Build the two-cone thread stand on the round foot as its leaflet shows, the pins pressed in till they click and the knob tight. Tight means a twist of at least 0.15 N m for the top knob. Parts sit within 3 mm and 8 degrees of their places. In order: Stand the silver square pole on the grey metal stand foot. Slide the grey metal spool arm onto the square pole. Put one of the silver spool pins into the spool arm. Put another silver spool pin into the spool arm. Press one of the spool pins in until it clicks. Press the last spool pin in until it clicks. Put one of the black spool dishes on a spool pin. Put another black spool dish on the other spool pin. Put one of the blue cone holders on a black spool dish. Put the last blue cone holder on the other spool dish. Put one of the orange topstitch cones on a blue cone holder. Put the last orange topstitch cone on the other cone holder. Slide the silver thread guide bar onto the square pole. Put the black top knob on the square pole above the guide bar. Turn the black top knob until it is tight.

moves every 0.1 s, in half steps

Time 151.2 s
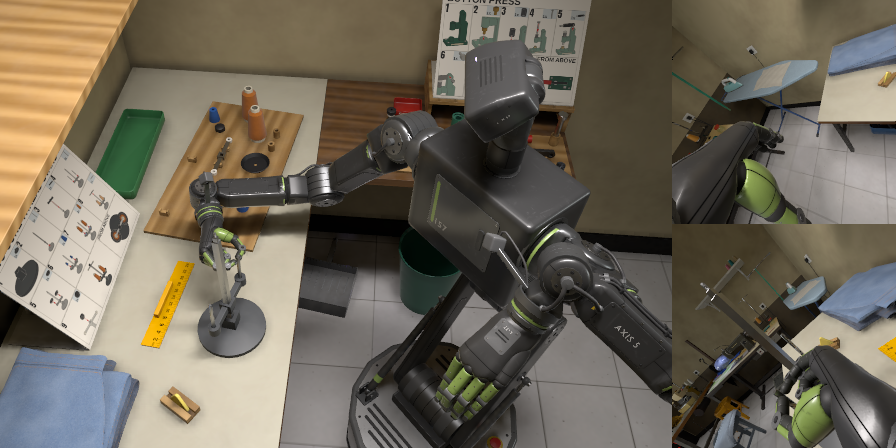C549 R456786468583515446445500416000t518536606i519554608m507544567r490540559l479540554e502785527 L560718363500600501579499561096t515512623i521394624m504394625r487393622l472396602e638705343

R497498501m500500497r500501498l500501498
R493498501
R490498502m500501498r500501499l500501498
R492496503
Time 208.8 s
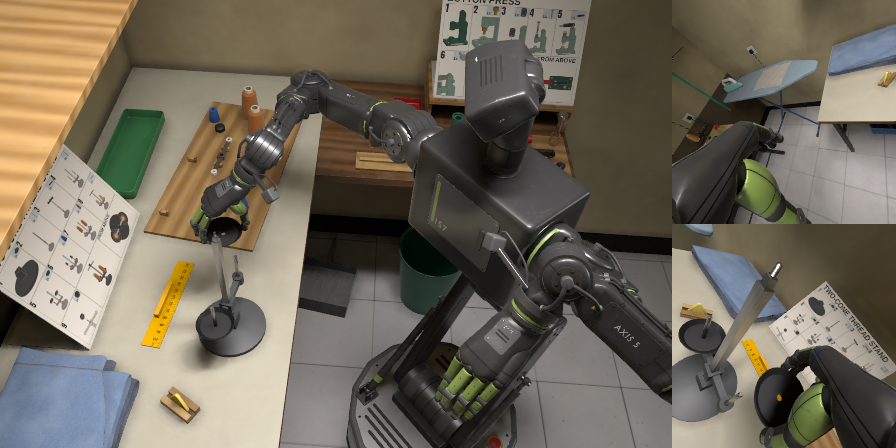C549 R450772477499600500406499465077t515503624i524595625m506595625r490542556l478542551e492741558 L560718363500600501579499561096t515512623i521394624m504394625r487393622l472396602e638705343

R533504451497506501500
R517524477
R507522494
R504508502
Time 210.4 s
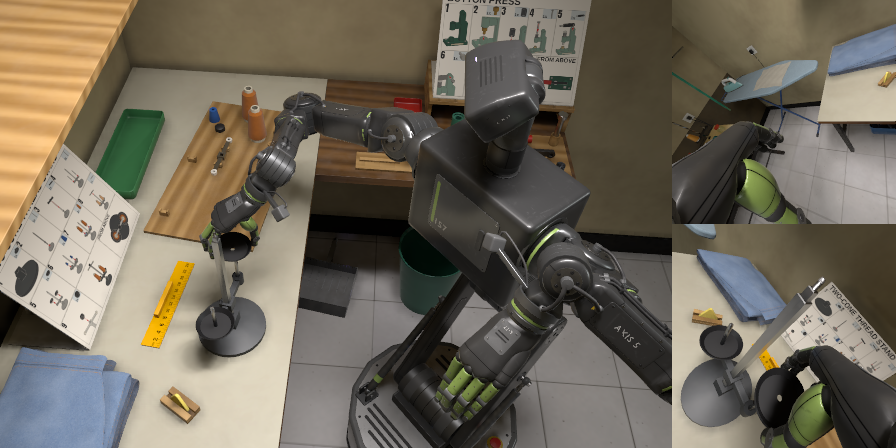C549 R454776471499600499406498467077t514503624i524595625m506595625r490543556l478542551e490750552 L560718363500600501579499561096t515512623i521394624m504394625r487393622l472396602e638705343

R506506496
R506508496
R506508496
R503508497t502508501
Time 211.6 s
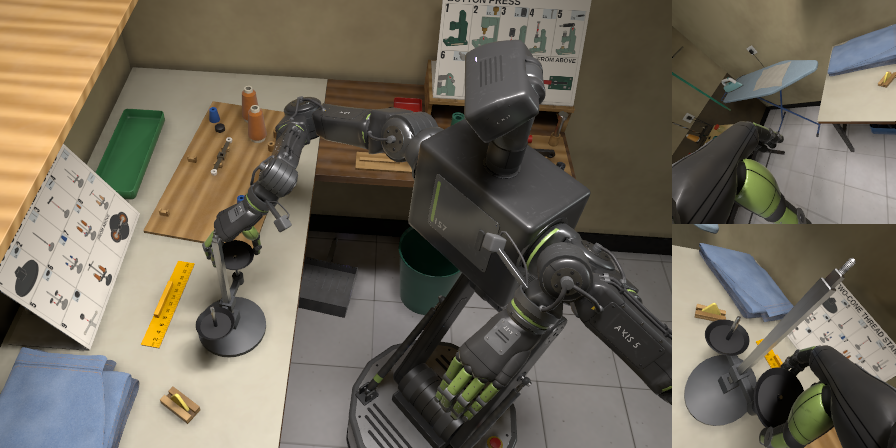C549 R455781469498600500406498467077t515503625i524594625m506595625r490543556l478542551e490752551 L560718363500600501579499561096t515512623i521394624m504394625r487393622l472396602e638705343

R502532501t499509500
R504542502498500499500
R502544501
R502542501
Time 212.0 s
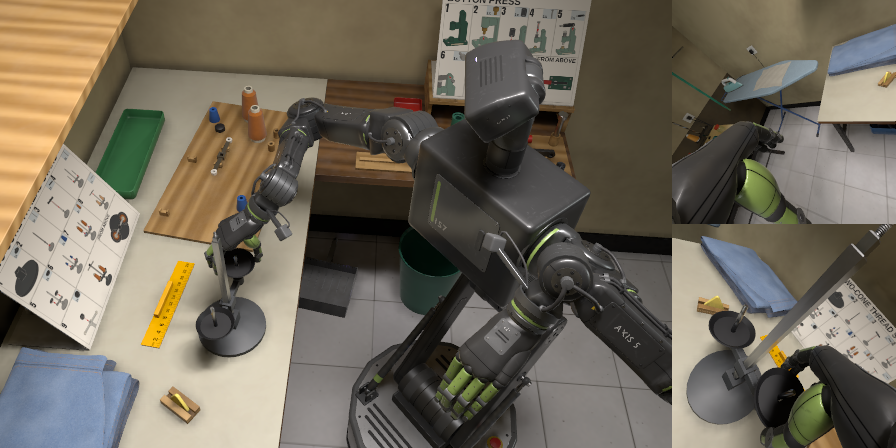C549 R455790469499600499406499467077t514503624i524595625m506595625r490543556l478542551e493755553 L560718363500600501579499561096t515512623i521394624m504394625r487393622l472396602e638705343

R502538501
R502528501
R502518501t501506500i500496500m500498500
R502508501t500502500i500499500m500499500
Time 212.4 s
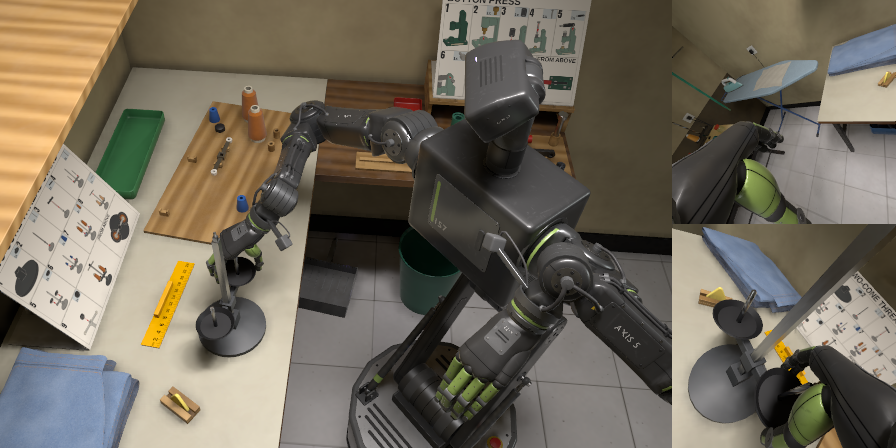C549 R455796469499600499406499467077t514503624i524595625m506595625r490543556l478542551e494757553 L560718363500600501579499561096t515512623i521394624m504394625r487393622l472396602e638705343

Rt500499500i500501500m500501500
Rt500497500i500503500m500503500
Rt500495500i500504500m500505500
Rt500491500i500504501m500507500r500499504l500498504
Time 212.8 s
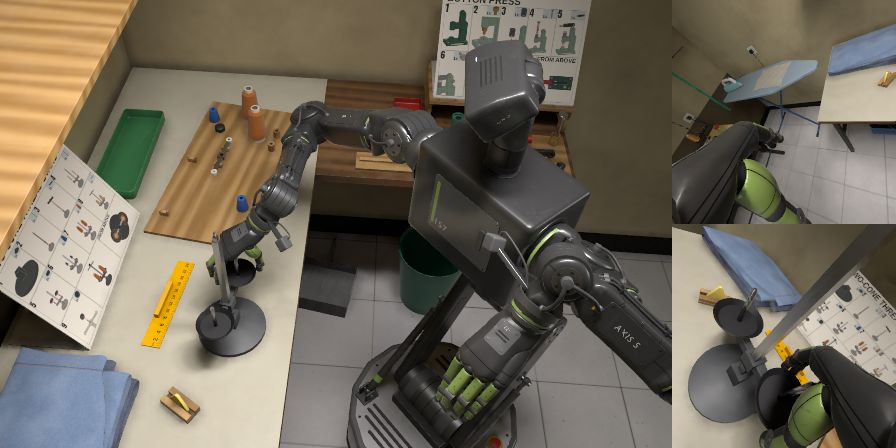C549 R455797469499600499406499467082t514500624i524597625m506597625r490543556l478542551e494757553 L560718363500600501579499561096t515512623i521394624m504394625r487393622l472396602e638705343

Rt501493500i500503500m500503500l500499503
Rr500498506l501498506
Rl500500503
Rr500500502l500500503
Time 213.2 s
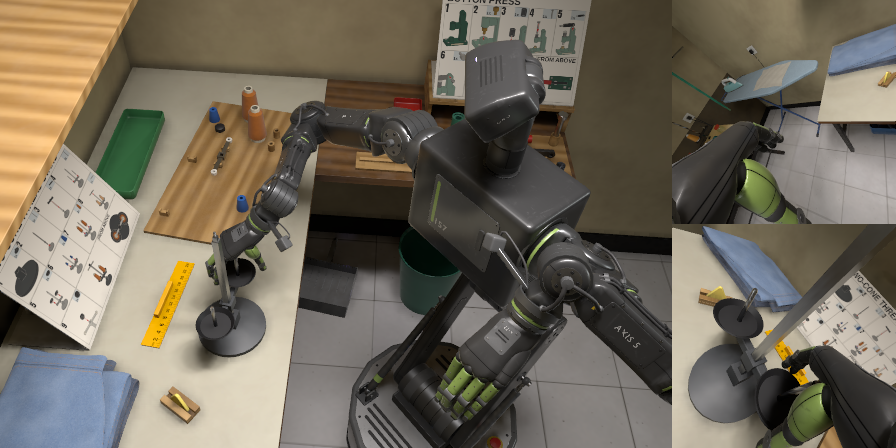C549 R455797469499600499406499467094t515492624i524601625m506601625r490540562l478540556e494757553 L560718363500600501579499561096t515512623i521394624m504394625r487393622l472396602e638705343

Rr500500502l500500502
Rr500500502
Rr500500502
R502494501r500500502l501500501
R504476502
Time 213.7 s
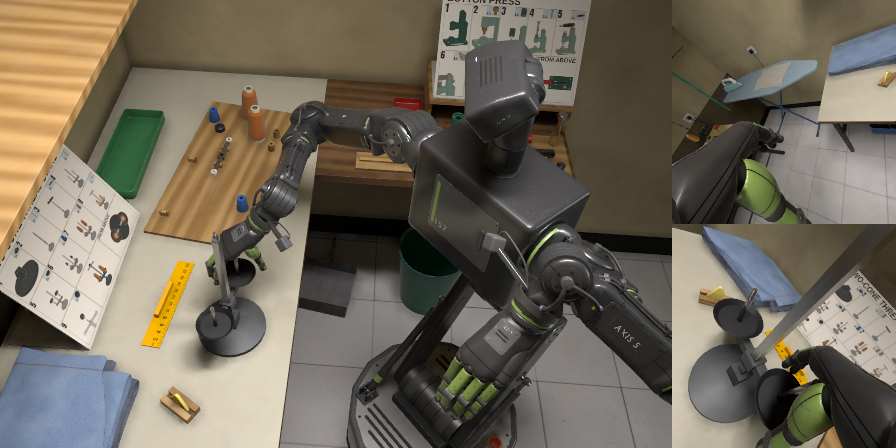C549 R455797469499600499406499467094t515492624i524601625m506601625r490541565l478540558e494757553 L560718363500600501579499561096t515512623i521394624m504394625r487393622l472396602e638705343

R504450502l500499501
R502424501r500500501l500499501
R500406504
R497400516500504500500
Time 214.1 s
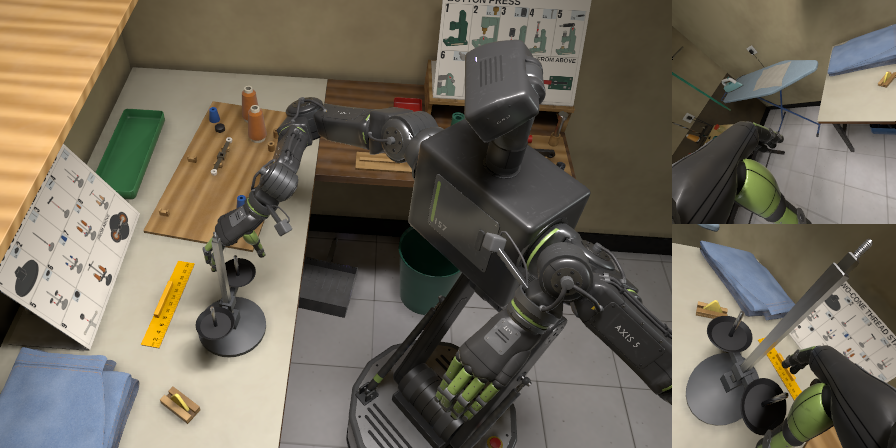C549 R455782469498600499406498467094t515492624i524601625m506601625r490540566l479539560e491753552 L560718363500600501579499561096t515512623i521394624m504394625r487393622l472396602e638705343

R495408531498510499500t500506500i500493500m500494500
R491436549498516499500t500512500i500487500m500488500
R487462562500518500500t500511500i500488500m500488500
R486478564501518498500t500511500i500488500m500488500e528442545
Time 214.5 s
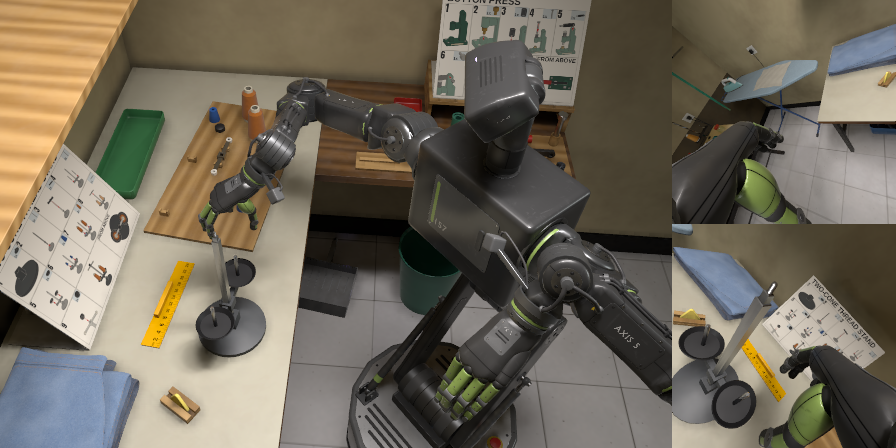C549 R453768479499600499403498477072t515503625i524589625m506590625r490540566l479539560e492741558 L560718363500600501579499561096t515512623i521394624m504394625r487393622l472396602e638705343

R490492557501516498500t500512500i500487500m500488500e529490528
R493508549500512500500t500512500i500488500m500488500e533546515
R494516548500510500500t500510500i500495500m500495500e536568508
R496516549502510501500t500502500i500496500m500495500
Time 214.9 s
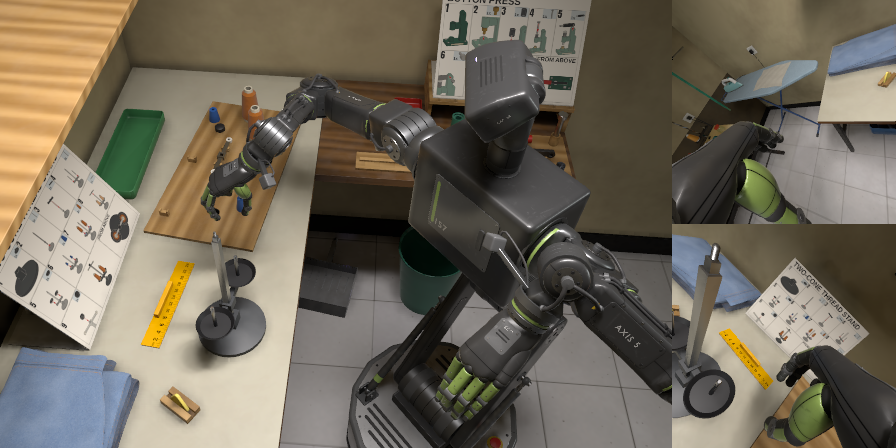C549 R451769490500600498401499487045t515517625i524575625m506577626r490540566l479539560e499746563 L560718363500600501579499561096t515512623i521394624m504394625r487393622l472396602e638705343

R497526560502512501500t500503500i500498500m500496500
R498546578502514501500t500500499i500499500m500499500
R498556591502514501500t500506499i500497500m500498499r500500498l500500499
R500558592503514499500t500501500i499500500m500499500r499500500l501500500
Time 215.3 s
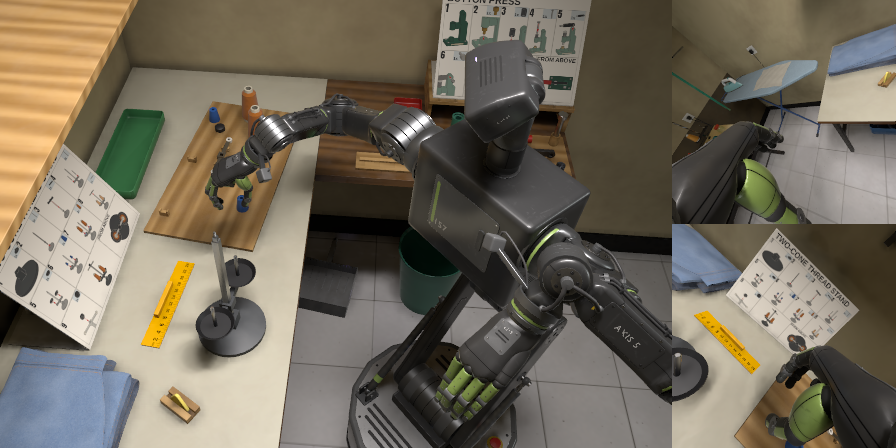C549 R449776503499600499400499495040t515518624i524574625m506574626r490540566l479539560e514763564 L560718363500600501579499561096t515512623i521394624m504394625r487393622l472396602e638705343

R499558590503514499500t500504500i500498500m500497500r500500499l500500499
R497558589502514501500t500499500i500501500m501500500r500500501l500500501
R498556587502514501500m500501500
R498556587501514498500t500499500m500501500
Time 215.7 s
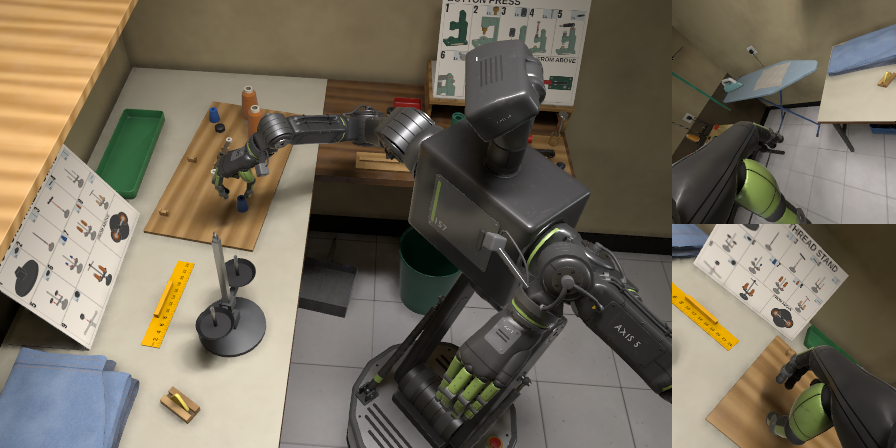C549 R448790525499600499400499507037t515521624i524573625m506573625r490540566l478539560e531771565 L560718363500600501579499561096t515512623i521394624m504394625r487393622l472396602e638705343

R497554584501514498500e550510501
R498550578502514501500l500500499e544508500
R498540563502510501500
R500530544500508500500
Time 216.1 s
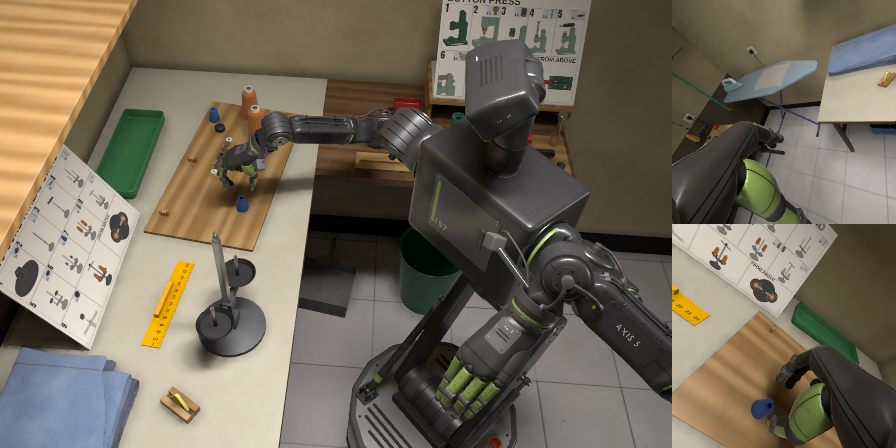C549 R447801542500600499401500516038t515520624i524573625m506573625r490540566l478539559e540773565 L560718363500600501579499561096t515512623i521394624m504394625r487393622l472396602e638705343

R500516524
R499504508
R500498500502500501500
hold
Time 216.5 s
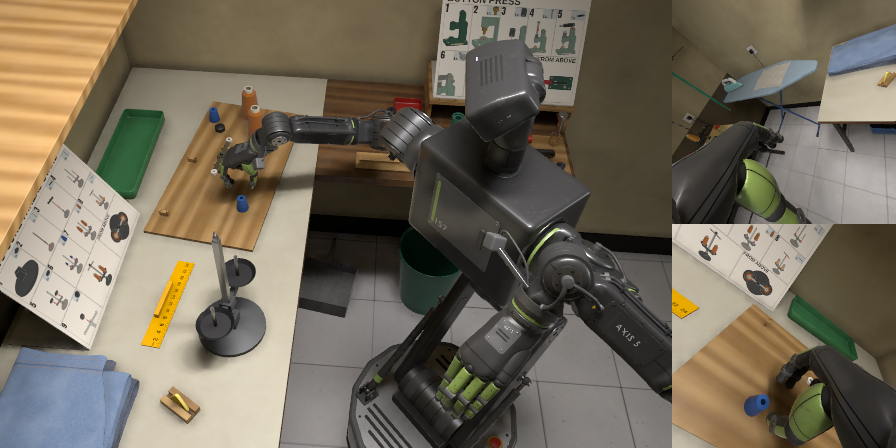C549 R446804545500600500402500518038t515520624i524573625m506573625r490540566l478539559e541774565 L560718363500600501579499561096t515512623i521394624m504394625r487393622l472396602e638705343

hold
R500512496
R499530493
R499542493
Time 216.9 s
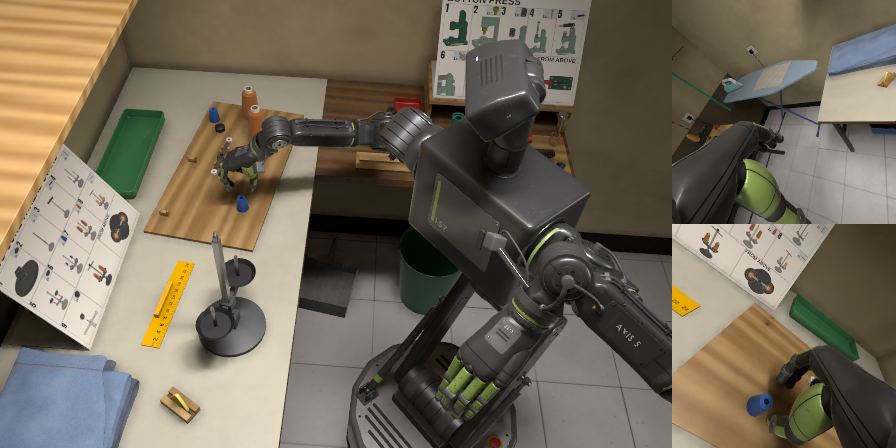C549 R446807545500600500402500518038t515520624i524573625m506573625r490540566l478539559e542775564 L560718363500600501579500561096t515512623i521394624m504394625r487393622l472396602e638705343

R501546494
R502542496
R501536498
R501522498
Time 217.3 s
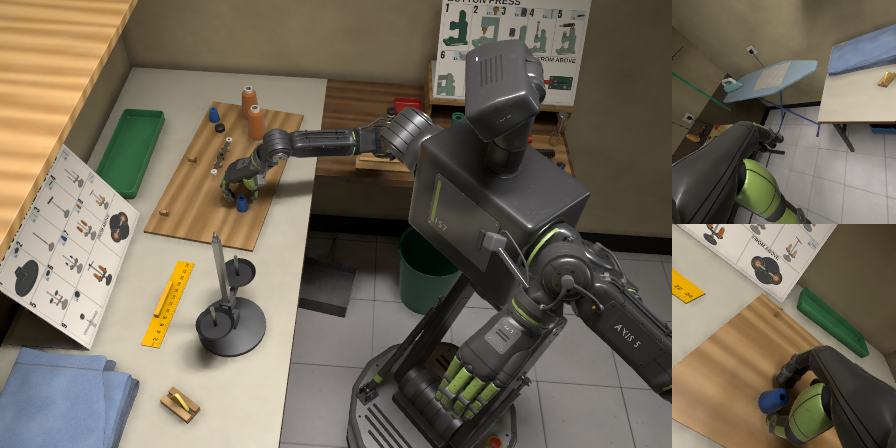C549 R446816544500600500402500518038t515520624i524573625m506573625r490540566l478539559e544778561 L560718363500600501579499561096t515512623i521394624m504394625r487393622l472396602e638705343

hold
hold
Rt500502500i500498500m500498500
Rt500504500i500495500m500495500
Rt500504500m500495500
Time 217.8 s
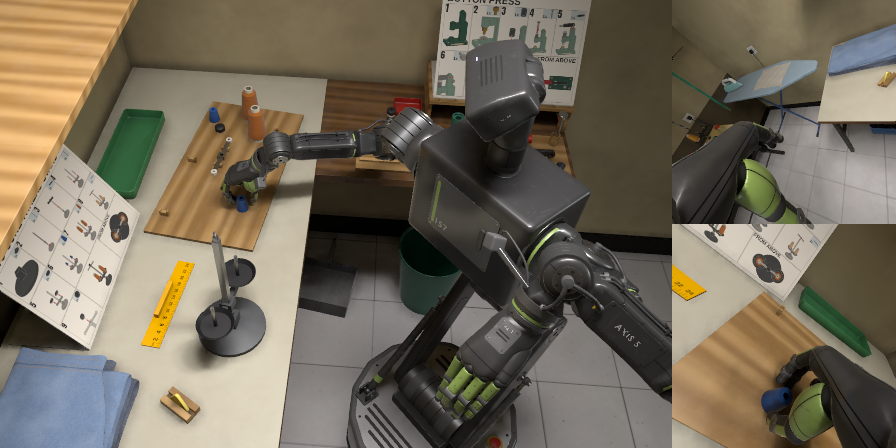C549 R446817544499600500402500518034t515522624i524571625m506571625r490540566l478539559e544778561 L560718363500600501579499561096t515512623i521394624m504394625r487393622l472396602e638705343

Rt500504500i500495500m500495500
Rt500503500i500495500m500495500
Rt500503500i500495500m500495500
Rt500503500i500495500m500495500
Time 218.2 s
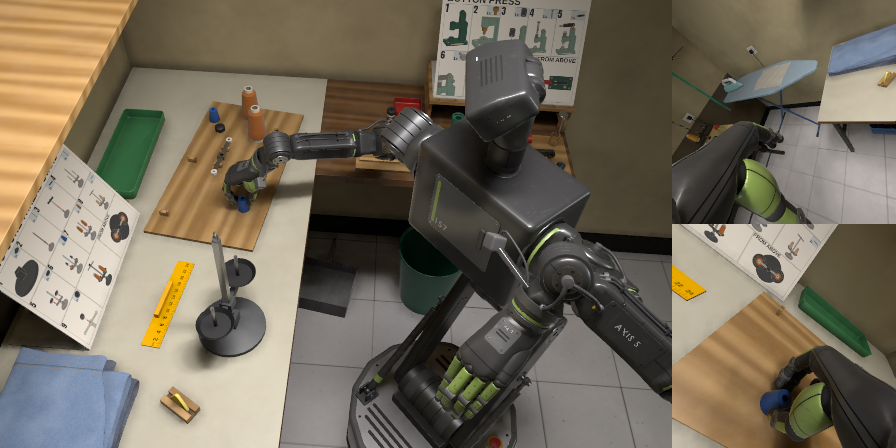C549 R446817544499600500402500518023t515526624i524564625m506565625r490540566l478539559e544778561 L560718363500600501579499561096t515512623i521394624m504394625r487393622l472396602e638705343

Rt500504500i500495500m500495500
Rt499499500i500495500m500500499
Ri500495500m500501499
Rt500502500i500499500m500498500
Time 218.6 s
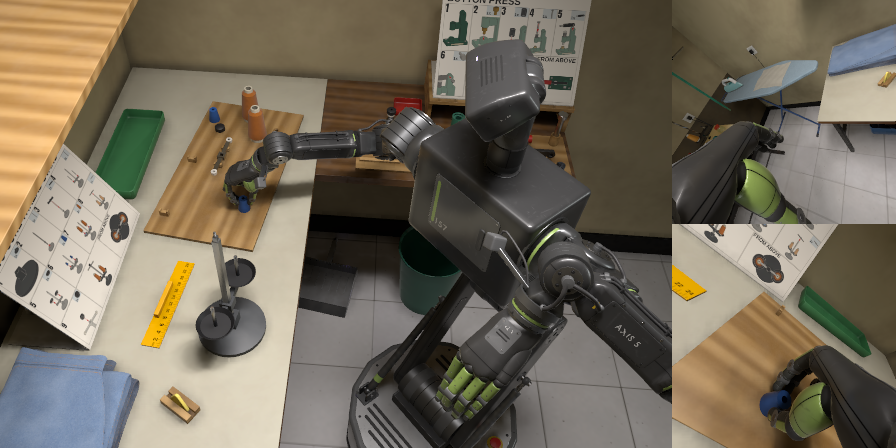C549 R446817544499600500402500518021t515525624i524559626m506563625r490540566l478539559e544778561 L560718363500600501579499561096t515512623i521394624m504394625r487393622l472396602e638705343

Rt501508498i499499499m500496499r500500499
Rt501511498i499498499m500495499r500500497l501500497
Rt501509498
Rt501509498i500496498r500500497
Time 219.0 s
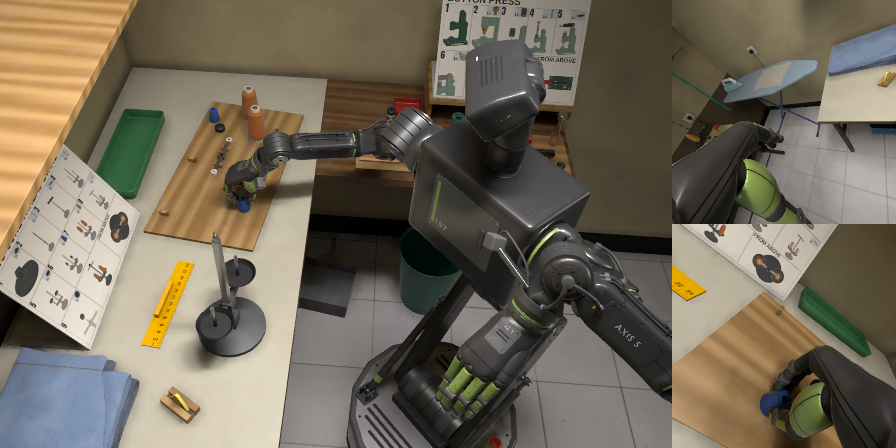C549 R446817544499600500402500518018t515528624i523560626m506562626r490540564l479539557e544778561 L560718363500600501579499561096t515512623i521394624m504394625r487393622l472396602e638705343

Rm500495498r500500497l501501497
Ri499496499r500500497
Rr500500497l500501498
Rt500509498r500500497l500500498
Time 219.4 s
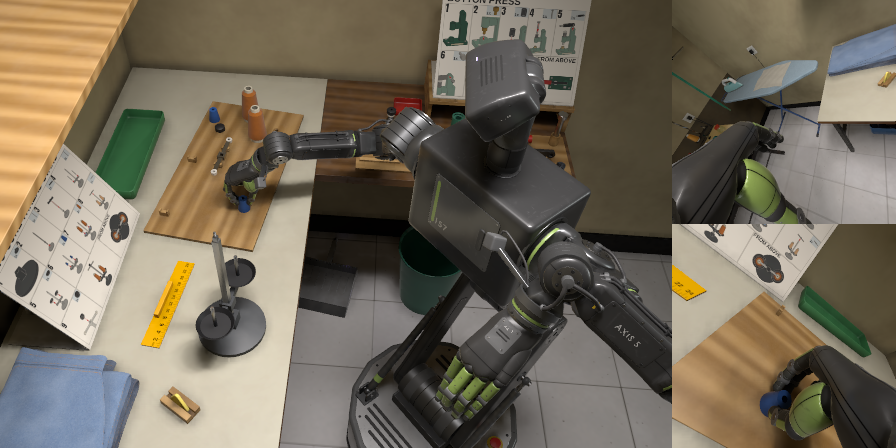C549 R446817544499600500402500518018t516528624i523559625m507562625r490540560l479540554e544778561 L560718363500600501579499561096t515512623i521394624m504394625r487393622l472396602e638705343

R500492500t501510498m499495498l500500498
R501472498501498498500r500501498l500501498
R501450492501494498500m500494498
R502442477500484500500m500494498r500501499
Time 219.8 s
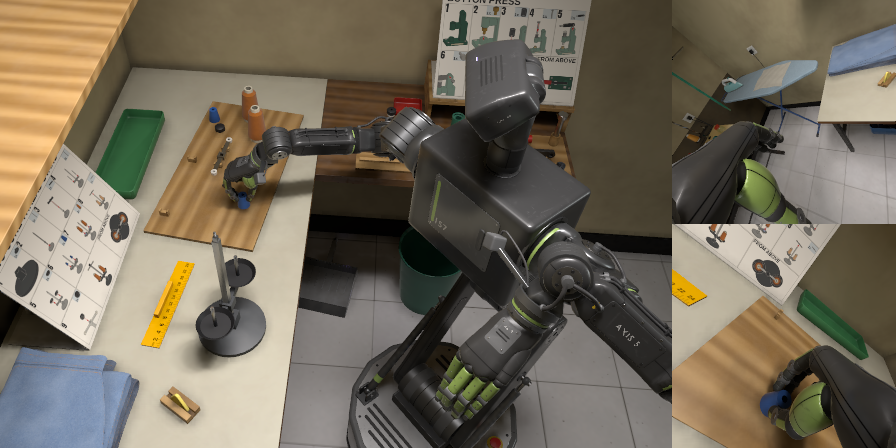C549 R446814544500600500401500517018t516528624i523559626m506562625r490541558l479541552e543776563 L560718363500600501579499561096t515512623i521394624m504394625r487393622l472396602e638705343

R503444460500474500500t500510497i500495498r499501499l500501499
R503454449500466500500t500511497e484472521
R504462447500464500500r500501499
R506466448500464500500r500501499
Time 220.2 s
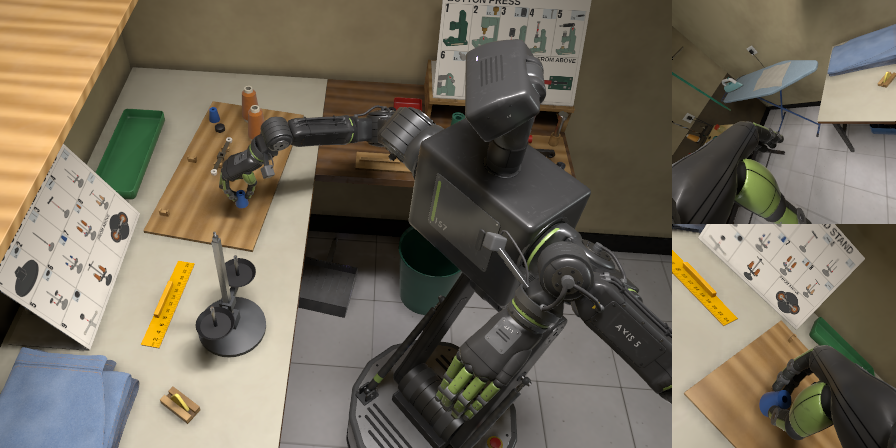C549 R447802533500600501400500493017t516528624i524559625m506562625r490542557l478542551e539771567 L560718363500600501579499561096t515512623i521394624m504394625r487393622l472396602e638705343

R508470449500464500500
R511474452500462500500m500493497
R514480456500464500500r500501500
R517484457498464499500
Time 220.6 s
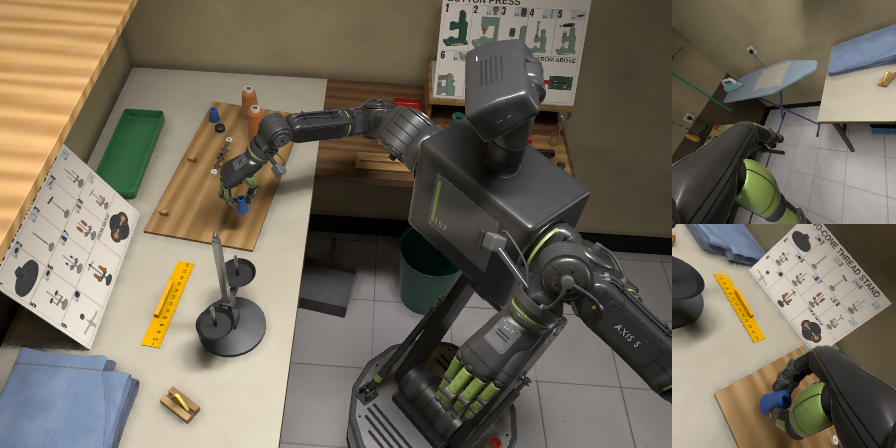C549 R450797523500600501406500466017t516528624i524559625m506562625r490543556l478542551e536767569 L560718363500600501579499561096t515512623i521394624m504394625r487393622l472396602e638705343

R522488462498464499500
R524492467500464500500
R526496468500464500500
R529500469498464499500
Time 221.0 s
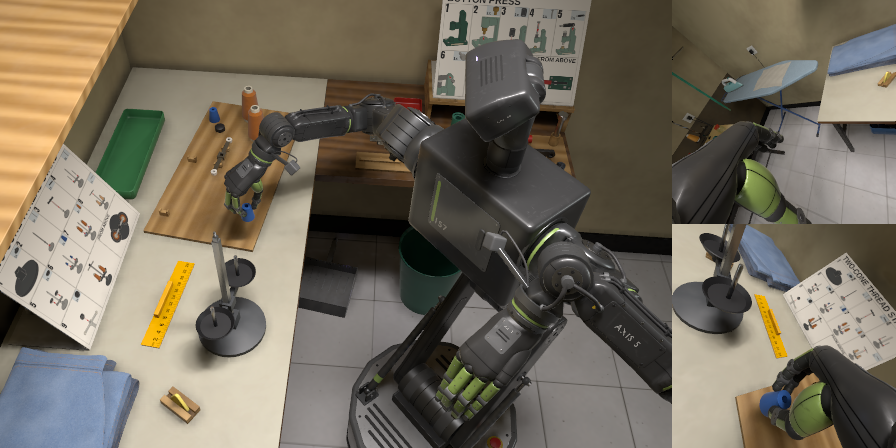C549 R455795515499600501419500441017t516528624i524559625m506562625r490543556l478542551e535765571 L560718363500600501579499561096t515512623i521394624m504394625r487393622l472396602e638705343

R530502472500464500500
R531504475500464500500
R530504472500464500500
R529504474500468500500
